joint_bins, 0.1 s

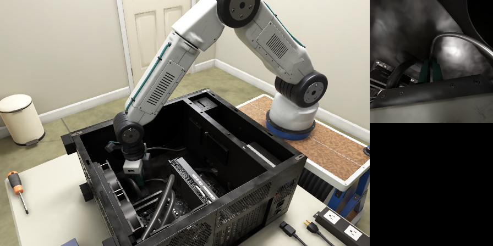R joints 14 41 101 2 41 25, 818 -173 44, -4 4 -100, -65 -76 0, 7. Camera 1045 389 721, -47 -65 -60, -80 59 -1

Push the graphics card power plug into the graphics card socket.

128 128 128 128 127 130 16
